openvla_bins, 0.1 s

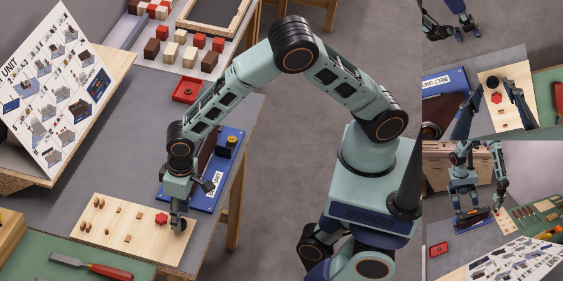R -80 194 1707, -4 71 71, -30 67 -68, 54. Base. Camera 1400, 3 -71 -71

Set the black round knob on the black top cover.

127 132 132 128 128 128 100 128 128 128
